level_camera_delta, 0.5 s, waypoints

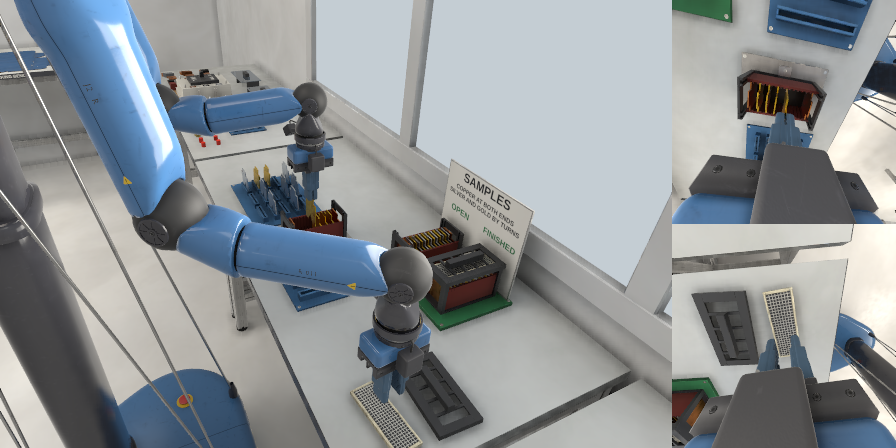R 94 596 458, 0 100 0, -86 0 -52, 20. L -50 528 950, 0 100 0, -91 0 -42, 2. Base. Camera 1478, 1 54 84, 100 -2 0

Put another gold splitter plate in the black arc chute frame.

R500500500 L499537500500500500499 B500500500
